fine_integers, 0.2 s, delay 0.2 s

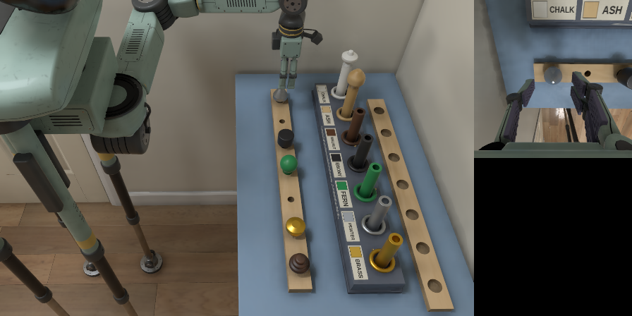R 628 295 119, 0 1 -100, 0 -100 -1, 61. Base. Camera 475 -631 901, 1 62 -78, 100 -1 0
62825,29475,11913,-31360,-49,-27,6143,0,0,0

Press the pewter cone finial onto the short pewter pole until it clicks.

62029,29487,10487,-31411,-49,27,6145,12,1,0
